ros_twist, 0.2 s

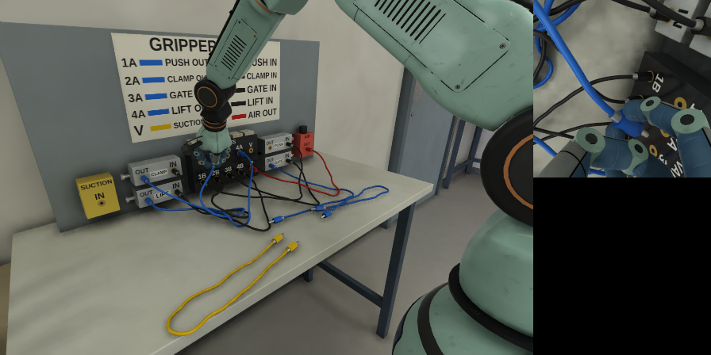R 661 22 141, 45 -15 -88, 83 -28 48, 19, tips 0 28 100, 13 3 144, -12 0 141. Base. Camera -42 385 413, 72 -58 -37, -63 -78 -1

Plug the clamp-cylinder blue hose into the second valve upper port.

twist: {linear: {x: 0.099, y: -0.095, z: -0.060}, angular: {x: 0.01, y: 0.03, z: 0.61}}
gripper: {position: 0.005}
thumb: {thumb_x: 0.000, thumb_y: 0.000, thumb_z: 0.000}
index: {index_x: 0.000, index_y: 0.000, index_z: 0.000}
middle: {middle_x: 0.000, middle_y: 0.000, middle_z: 0.000}
cmd_vel: {linear: {x: 0.000, y: 0.000}, angular: {z: 0.00}}
